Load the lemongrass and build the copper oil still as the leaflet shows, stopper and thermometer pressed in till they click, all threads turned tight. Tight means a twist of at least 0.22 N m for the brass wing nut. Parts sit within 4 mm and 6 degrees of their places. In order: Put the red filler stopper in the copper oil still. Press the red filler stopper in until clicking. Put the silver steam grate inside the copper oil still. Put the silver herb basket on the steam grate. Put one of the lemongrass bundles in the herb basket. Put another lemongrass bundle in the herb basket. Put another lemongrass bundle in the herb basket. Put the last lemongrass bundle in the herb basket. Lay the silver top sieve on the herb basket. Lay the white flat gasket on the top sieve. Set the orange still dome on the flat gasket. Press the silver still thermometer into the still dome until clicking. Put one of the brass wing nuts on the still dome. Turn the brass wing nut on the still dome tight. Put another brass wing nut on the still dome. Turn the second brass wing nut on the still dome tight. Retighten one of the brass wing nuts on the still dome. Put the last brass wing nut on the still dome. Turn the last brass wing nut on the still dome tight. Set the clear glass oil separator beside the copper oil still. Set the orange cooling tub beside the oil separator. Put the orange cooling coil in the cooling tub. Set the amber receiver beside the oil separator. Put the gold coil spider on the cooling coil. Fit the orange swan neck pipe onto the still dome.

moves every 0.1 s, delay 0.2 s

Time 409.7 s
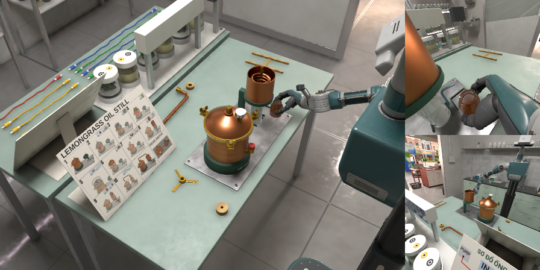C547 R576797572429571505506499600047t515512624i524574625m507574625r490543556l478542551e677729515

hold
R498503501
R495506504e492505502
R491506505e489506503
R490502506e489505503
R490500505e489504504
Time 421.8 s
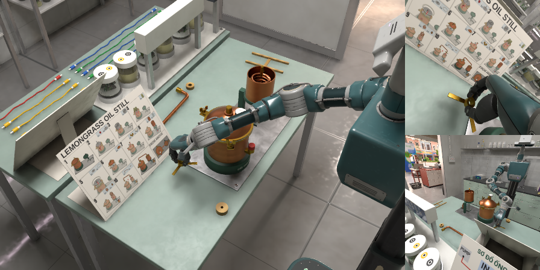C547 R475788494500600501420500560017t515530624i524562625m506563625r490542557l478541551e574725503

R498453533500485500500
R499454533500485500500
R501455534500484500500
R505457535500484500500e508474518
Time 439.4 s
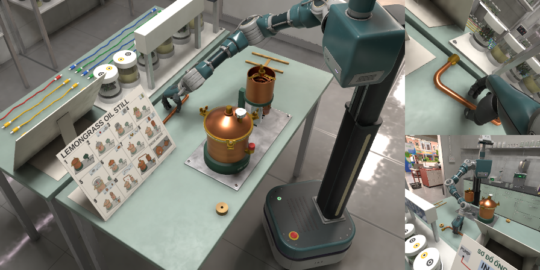C547 R463806579500600502415499552029t515525625i524569625m506569625r490540566l479539559e549730611

R501504500
hold
R502501499500499500500
hold
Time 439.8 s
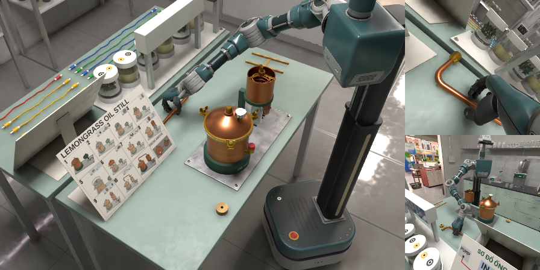C547 R463808579500600501415499552029t515525625i524569625m506569625r490540566l479539559e549731610

hold
R502502499
R502503499
Rt501499500
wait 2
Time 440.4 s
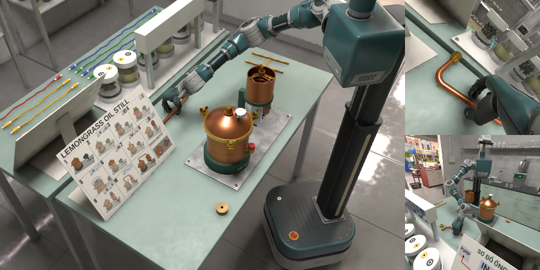C547 R463808579500600501414499552028t514525624i524569625m506569625r490540566l479539559e549731610

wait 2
Rt501504500i500496500m500495500
hold
Rm500495500
R501503500t501505500i500496500m500495500
R501503500m500495500
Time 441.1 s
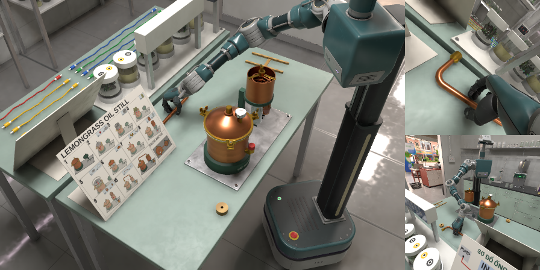C547 R463808579500600501414500552024t514526624i524566625m506564625r490540566l479539559e549731610

Rt501506500i500496501m500495500
Rt501507499i500496500m500500499
Rt501508499i500495500
Rt501508500i500494500m500502500
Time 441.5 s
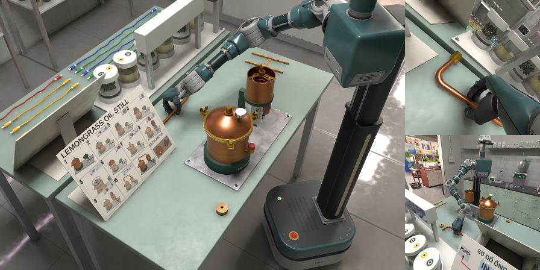C547 R463808578500600501414500551019t514526625i524562626m506560626r490540566l479539559e549731610

Rt501507500i500499500
Rt501506499i499498499m500499500
Rt502515495i498493497m500494497r500501498l500500498
Rt503523491i498488495m499490495r500500497
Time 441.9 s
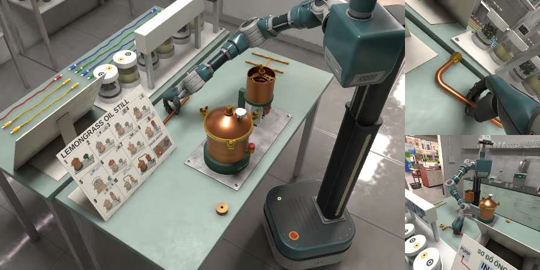C547 R463808578500600501414500552015t514530626i524558626m506562625r490540566l479539559e549731610

Rt503525490i498487495m499491496r500500497l500500497
Ri498486495m500491497r500500497
Rm500492497r500500497l501501498
Ri497487495r500500497l501501498
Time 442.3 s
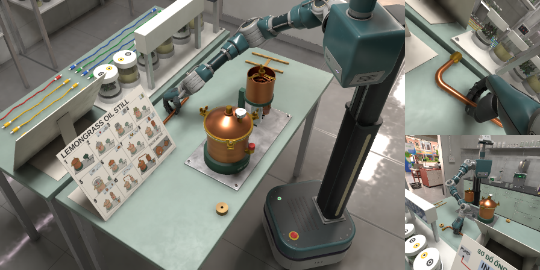C547 R463808578500600501414500552010t515532624i524558625m506558624r490540563l479539557e549731610

Rr500500497l500501498
hold
R502501500t503525491r500501497l500500498
R502497500
R502492500l500501498
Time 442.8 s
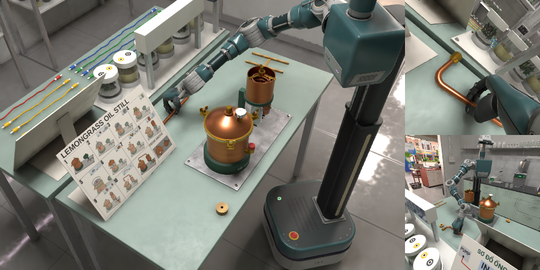C547 R463808578500600501414499552010t514532624i524557625m506558624r490540559l479541554e549731610

R502488499
R502486499t503524491r499501499l500501499
R502485499500500500500
R508479500498500497500m499490495r500501499e499489511
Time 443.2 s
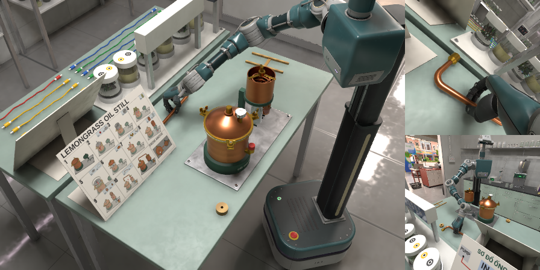C547 R463806579500600501414500552010t514533624i524558625m506559625r490541557l478541552e549731612

R519472502494500492500e503483521
R528466504492500488500e506481526
R534463503490500485500e508481526
R535462501490500484500e508481524
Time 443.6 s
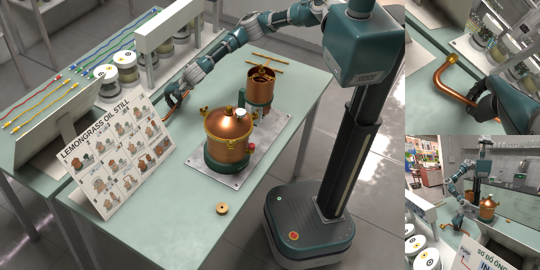C547 R468796579508600496415509552010t513533624i524558626m506559625r490542556l478542551e551724620

R534462499489500483500
R534462496489500483500
R533462493489500483500
R532462491489500483500
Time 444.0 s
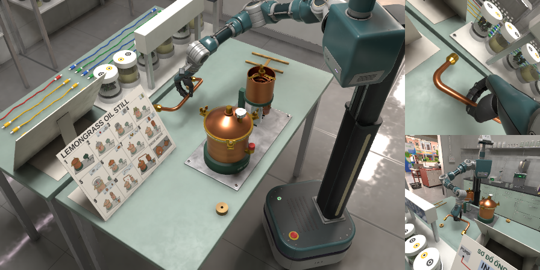C547 R481783579526595483419532549010t513533624i524558626m506559625r490542556l478542551e554719628

R531462489489500483500
R530461487489500483500
R530460484489500483500
R529461483489500484500t505523492i497486495m500489495r499501499
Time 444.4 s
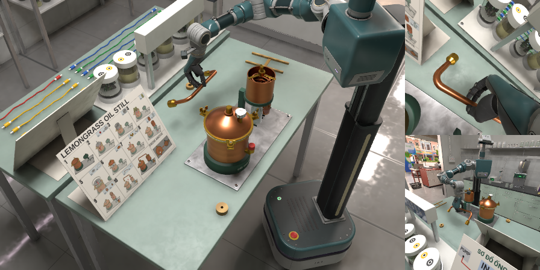C547 R497765574550580466431560541010t513533624i524558626m506559625r490542556l478542551e556713633

R529462483489500484500
R529461482489500483500e497492501
R529461481489500483500e497494500
R528462480489500483500e496494499
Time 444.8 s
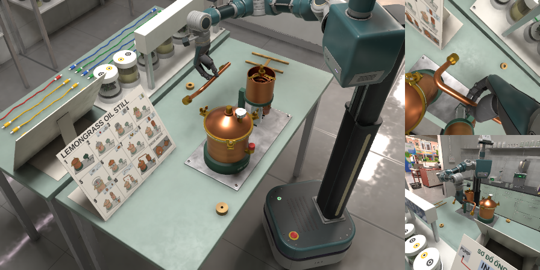C547 R510749567566560455447580530010t514534624i524558626m507559625r490543556l478542551e555710634

R527463478489500483500e495492499
R524464475489500483500e493494496
R522464472489500483500
R520465469489500484500
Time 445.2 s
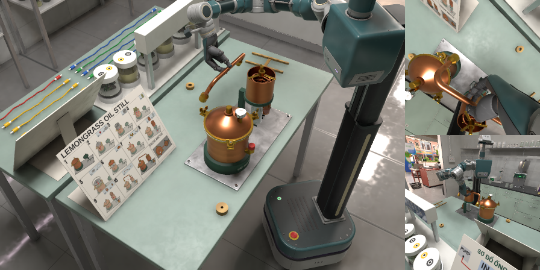C547 R520734559576539448465592518010t514534624i524558626m507559625r490543556l478542551e554708633

R519466466489500484500
R518468467489500484500
R516473469490500485500
R512485477493500489500
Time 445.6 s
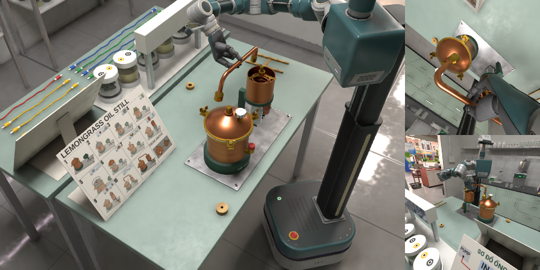C547 R528719546582512444487599502010t514534624i524558626m507559625r490543556l478542551e550709629

R508500486496500494500
R504508494498500497500
R502506498499500499500
hold
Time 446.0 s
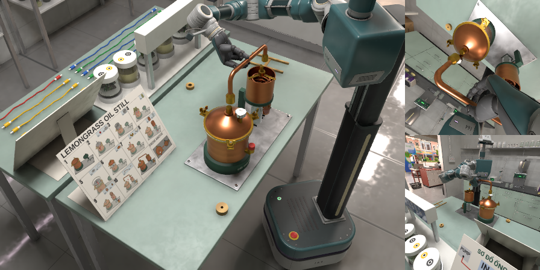C547 R533712536582492443504600491010t514534624i524558626m507559625r490543556l478542551e547713625

R502499499
hold
Rt504522491i497484493m499489494
hold
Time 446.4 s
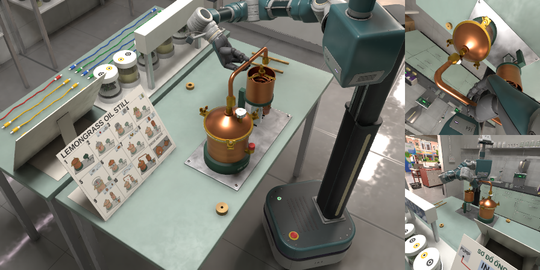C547 R533713536582491443504599491010t514534624i524558626m507559625r490543556l478542551e548713625

hold
hold
R500500500503499502500
R499502501506498503500
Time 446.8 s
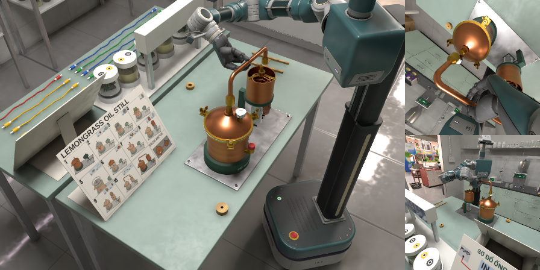C547 R533713536582491443504599491010t514533624i524558626m506559624r490543556l478542551e548713625

R500504501
R501506500502500501500
hold
R502501499
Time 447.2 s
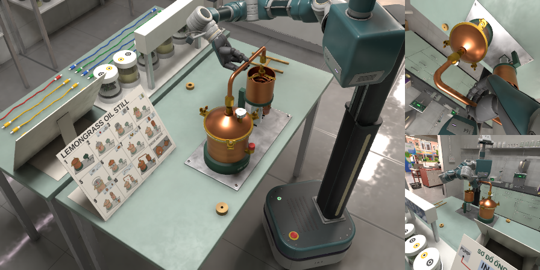C547 R532714537583496445502600496010t514533624i524558626m506558624r490543556l478542551e546712624

hold
hold
hold
hold
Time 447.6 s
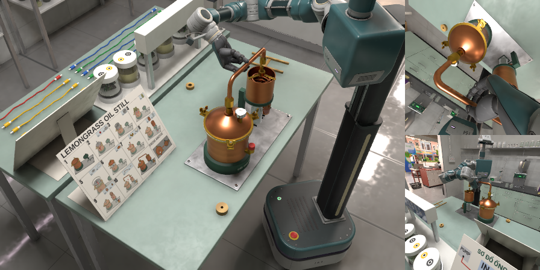C547 R533716537583497444501600497010t514533624i524558626m506559624r490543556l478542551e547712624

hold
R501503499
R501506499
R501507499
R502507499
R502507499
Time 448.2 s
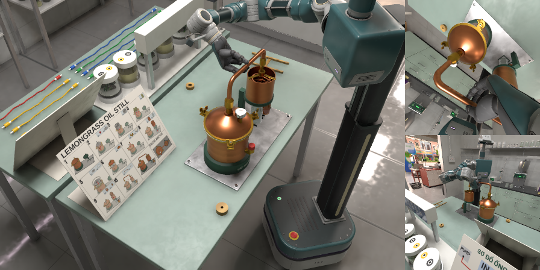C547 R532717537583497444501600497010t514533624i524557626m506558624r490543556l478542551e547713624

R502506499
R500504499
Rt506524492i497487495m499491496
hold
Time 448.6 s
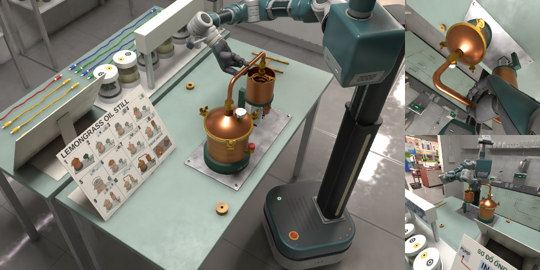C547 R533720537583497445502600496010t513532624i524556625m506558624r490543556l478542551e548714624

R500501497
hold
Rt508525491i498488495
hold
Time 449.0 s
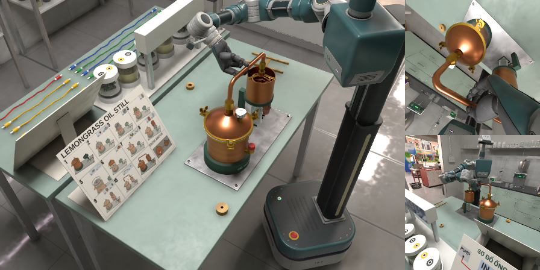C547 R533720537583497445502600496010t512531624i523556625m506557624r490543556l478542551e548714624

hold
R500496498
R500492498
R500489498
R502490499
R503494500
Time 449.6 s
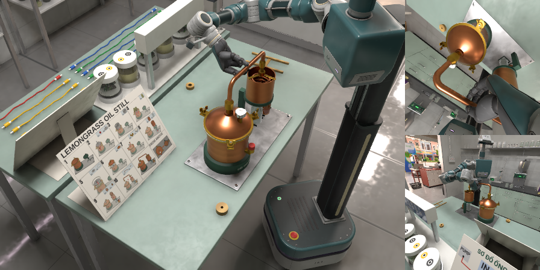C547 R532719537583497444502600497010t514532624i523557625m506558624r490543556l478542551e547714624

R502497500
hold
Rt504524491i498485494m500492496
hold
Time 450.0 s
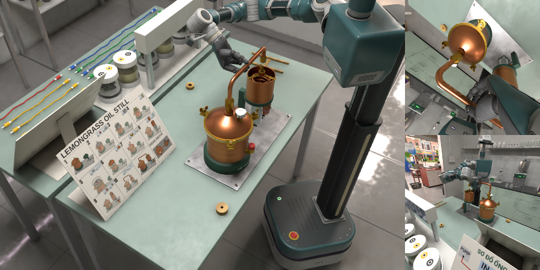C547 R532716537583497444501600497010t515532624i523558626m506558624r490543556l478542551e547713624

hold
R502503500497500501500
R503505500495500502500
R503504500495500501500
